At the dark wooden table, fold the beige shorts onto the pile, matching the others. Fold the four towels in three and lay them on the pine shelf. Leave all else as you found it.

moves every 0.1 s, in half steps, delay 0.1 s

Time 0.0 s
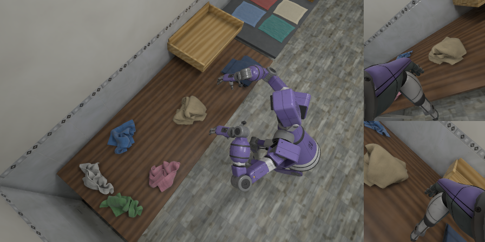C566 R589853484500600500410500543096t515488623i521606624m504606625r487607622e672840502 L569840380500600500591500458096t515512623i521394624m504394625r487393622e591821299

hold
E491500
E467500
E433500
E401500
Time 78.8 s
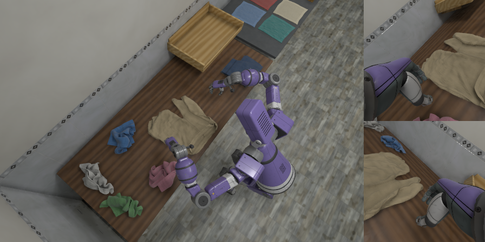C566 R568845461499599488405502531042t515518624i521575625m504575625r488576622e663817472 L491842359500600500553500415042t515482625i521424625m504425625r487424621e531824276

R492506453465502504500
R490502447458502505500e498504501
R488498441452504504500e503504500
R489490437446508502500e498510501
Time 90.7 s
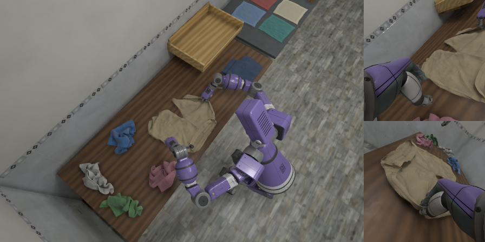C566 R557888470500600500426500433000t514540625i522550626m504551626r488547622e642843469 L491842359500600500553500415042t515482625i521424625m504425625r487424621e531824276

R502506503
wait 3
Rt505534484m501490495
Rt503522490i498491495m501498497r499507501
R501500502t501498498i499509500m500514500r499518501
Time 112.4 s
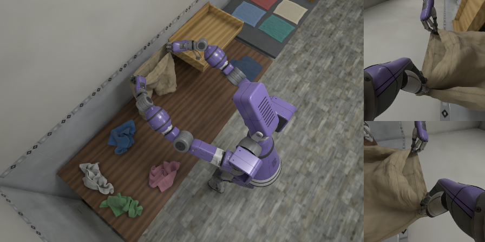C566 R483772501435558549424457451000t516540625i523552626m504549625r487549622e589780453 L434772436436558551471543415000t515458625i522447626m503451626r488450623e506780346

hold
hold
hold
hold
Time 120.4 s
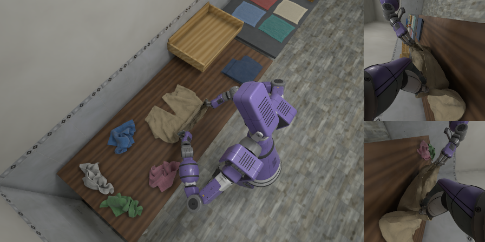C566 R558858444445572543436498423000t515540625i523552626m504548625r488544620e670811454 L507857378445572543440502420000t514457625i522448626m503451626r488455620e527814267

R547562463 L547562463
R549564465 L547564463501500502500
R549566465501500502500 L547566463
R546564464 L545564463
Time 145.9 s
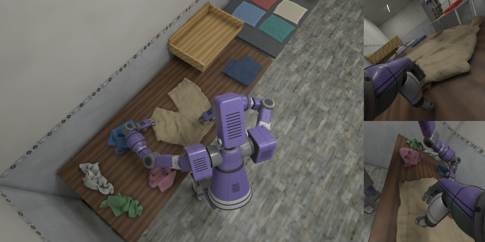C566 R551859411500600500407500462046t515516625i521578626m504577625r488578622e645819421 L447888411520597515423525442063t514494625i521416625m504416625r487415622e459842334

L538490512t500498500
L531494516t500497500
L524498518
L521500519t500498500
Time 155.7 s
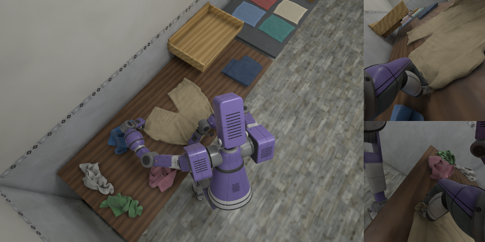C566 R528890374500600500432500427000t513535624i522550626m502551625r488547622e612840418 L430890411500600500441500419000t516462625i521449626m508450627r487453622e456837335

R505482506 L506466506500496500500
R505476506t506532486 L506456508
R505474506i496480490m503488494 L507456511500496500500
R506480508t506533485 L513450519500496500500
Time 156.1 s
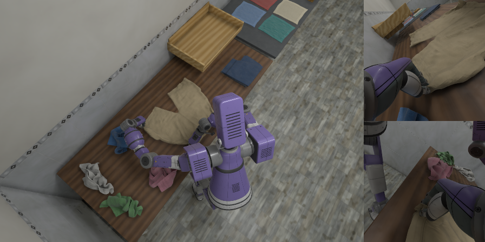C566 R529886376500600500432500427000t513536624i522550625m501551626r488547622e613838420 L432882413500600500444500417000t516462625i521449626m508450627r487453622e455834334

R506484508 L520444525500496500500
R506484506 L523442528500496500500
R506484506 L522440530500496500500
R505486506 L523442528
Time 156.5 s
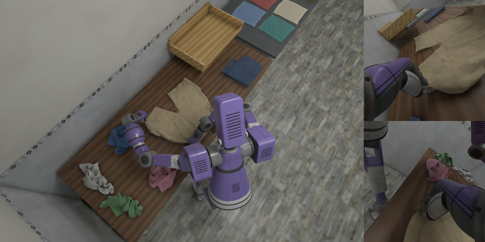C566 R531883377500600500432500427000t513536624i522550625m501551626r488547622e614836421 L436871418500600500446500416000t516462625i521449626m508450627r487453622e454832335

R505484506 L525440529501496498500
R506484506 L523442528
R506486506 L522444530500496500500
R506488508 L527450535500496500500
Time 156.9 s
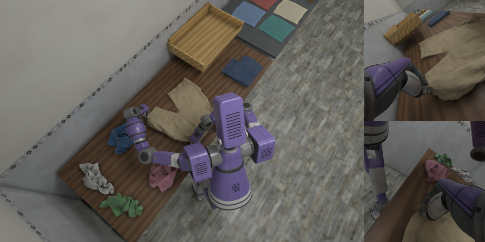C566 R532879378500600500432500427000t513536624i522550625m501551626r488547622e616834422 L441858424500600500448500415000t516462625i521449626m508450627r487453622e453829340

R506490508 L532462539500496500500
R506490508 L533466542500496500500
R505490506 L533466542500496500500
R505490506 L531466541500496500500
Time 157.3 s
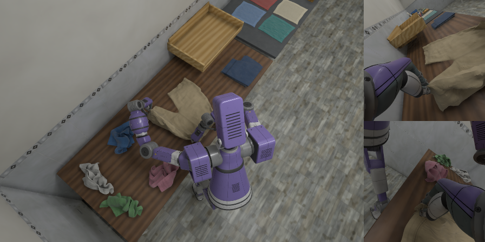C566 R533877380500600500432500427000t513536624i522550625m501551626r488547622e617833422 L448849433500600500451500413000t516462625i521449626m508450627r487453622e454827348

R506492506 L530470539500496500500
R505494506 L520480525
hold
hold
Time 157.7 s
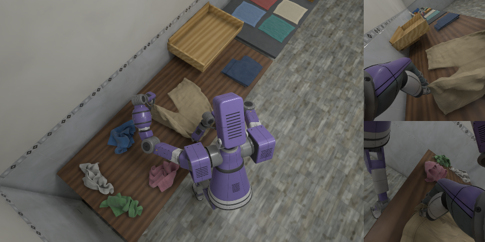C566 R534875381500600500432500426000t513536624i522550625m501551626r488547622e618832423 L453844440500600499453499412000t517462625i521449626m508450627r487453622e457825355

hold
hold
hold
hold
hold
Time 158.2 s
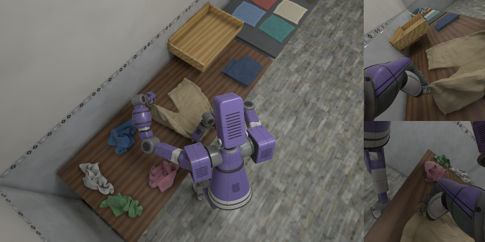C566 R534875381500600500432500427000t513536624i522550625m501551626r488547622e618832423 L453844440500600500453500412000t517462625i521449626m508450627r487453622e457825355

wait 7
B501499500
B504495500
R500500500 B508489500
B513483500
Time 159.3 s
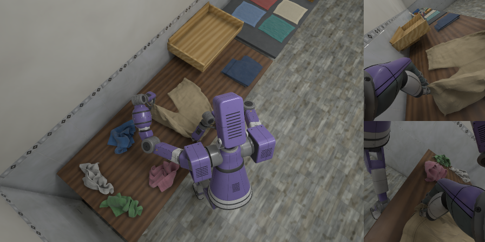C566 R535875383500600500432500427000t513536624i522550625m501551626r488547622e620832425 L454844441500600500453500412000t517462625i521449626m508450627r487453622e458825358

B517478499
B520473499
B523469500
B525467500
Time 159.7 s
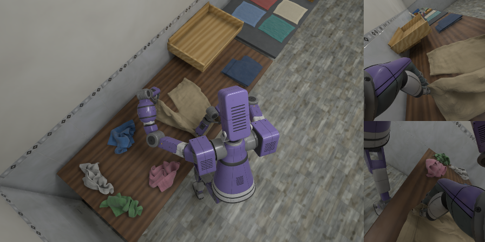C566 R544875395500600500432500427000t513536624i522550625m501551626r488547622e628832437 L463844453500600500453500412000t517462625i521449626m508450627r487453622e467825369

B525466499
B525466499
B526466500
B524468500
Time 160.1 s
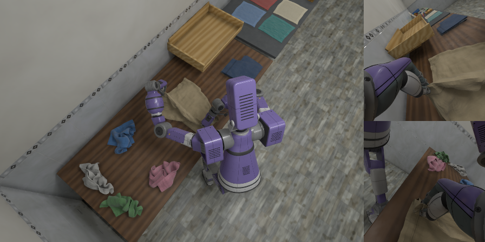C566 R554875408500600500432500427000t513536624i522550625m501551626r488547622e637832448 L473844467500600500452500412000t517462625i521449626m508450627r487453622e475825381

B523470500
B519475500
B515480500
B511485499
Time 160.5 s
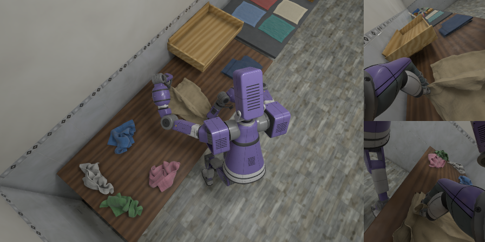C566 R563875421500600500432500427000t513537624i522550625m501551626r488547622e647832461 L482844480500600500452500412000t517462625i521449626m508450627r487453622e485825394

B507491499
B503496500
hold
hold
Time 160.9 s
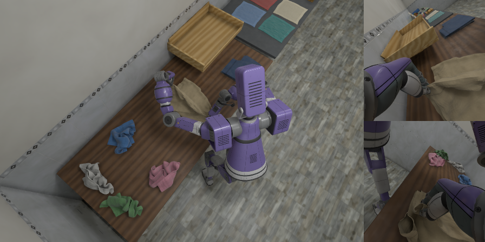C566 R566875425500600500432500427000t513537624i522550625m501551626r488547622e650832466 L485844484500600500452500412000t517462625i521449626m508450627r487453622e488825399

hold
hold
hold
hold
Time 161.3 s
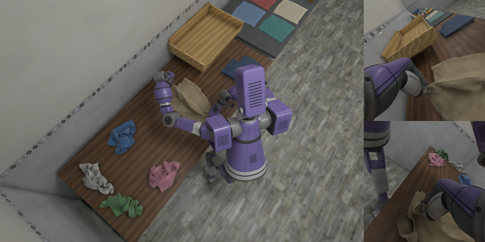C566 R566875425500600500432500427000t513537624i522550625m501551626r488547622e650832466 L485844483500600500452500412000t517462625i521449626m508450627r487453622e488825399

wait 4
R504504501494500505500 L519512520
R509506505491500508500 L536522540
R513508506489500509500 L544526547
R511508503487500509500 L544526547500498500500
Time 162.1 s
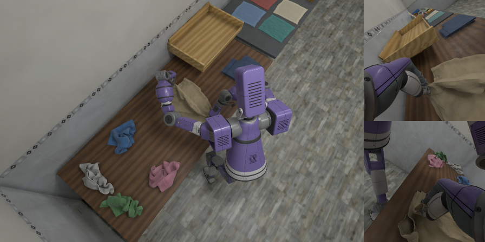C566 R567876425496600495432494427000t513537624i522550625m501551626r488547622e655834465 L490847489500600500452500412000t517462625i521449626m508450627r487453622e492826404

R510508503487500509500 L542528546
R509508505488500511500 L540528546
R508510507489500509500 L536534540499500502500
R505510506489502509500 L528542532497500503500
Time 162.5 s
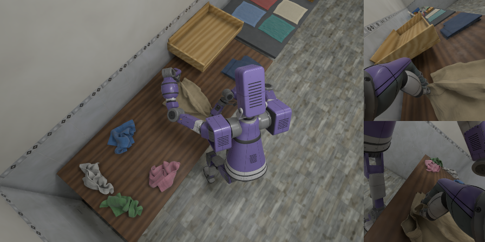C566 R569878426489598486433482428000t513537624i522550626m501551626r488547622e661837462 L499853499500600499453499412000t517462625i521449626m508450627r487453622e498828412

R503508503491502510500 L523544528497498503500
R503510503491500508500 L525544528497500503500
R503512503489500507500 L525544528496500505500
R503510505489500509500 L525546528496500505500
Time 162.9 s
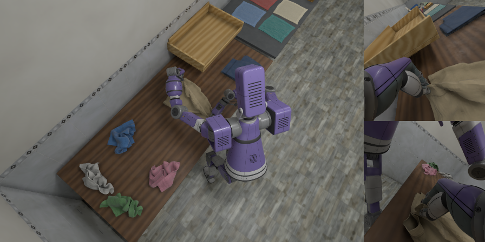C566 R569880426483596478434472430000t513537624i522550626m501551626r488547622e665841459 L504863505497600496453496412000t517462625i521449626m508450627r487453622e504830417

R503510505489500509500 L523544528495500503500
R503510503489500507500 L522540525495500503500
L514524517
L505508506
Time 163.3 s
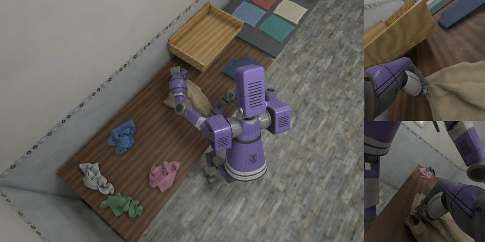C566 R569882427477593471436463433000t513537624i522550626m501551627r488547622e667843456 L509873511495600493453491412000t517462625i521449626m508450627r487453622e510830423

hold
hold
hold
hold
hold
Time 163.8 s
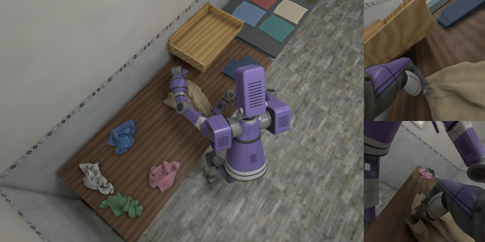C566 R569882427477593471436463433000t513537624i522550626m501551627r488547622e667843456 L509873511495600493453491412000t517462625i521449626m508450627r487453622e510830423

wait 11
R503504503495500503500 L507512512502494499500
R505506506491500508500 L514522523505490497500
R506508508491500510500 L519528527507488496500
R506506508489500507500 L517526526507488496500
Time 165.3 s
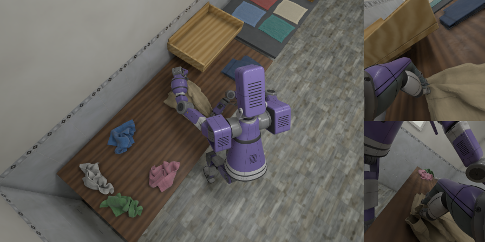C566 R570883427474591467437458434000t513537624i522550626m501551627r488547622e668845454 L511876515497600495458494410000t517462625i521449626m508450627r487453622e512831424

R506506506489500507500 L517526526506488495500
R506508506491500508500 L517524526506486495500
R506510506489498507500 L517526526505482497500
R506512508487500509500 L514528523502480501500
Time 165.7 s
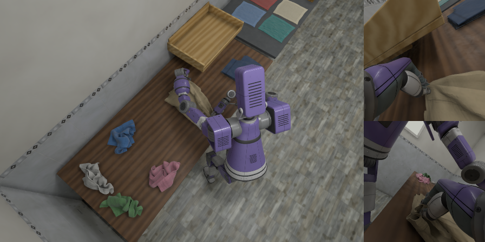C566 R571884429469587461440450437000t513537624i522550626m501551627r488547622e670847452 L515881520500600499465499406000t517462625i521449626m508450627r487453622e516832426

R506514508484500510500 L514530521502478501500
R506512508486500510500 L513524519502478501500
R503506505491500508500 L507516511
L503506505500496500500
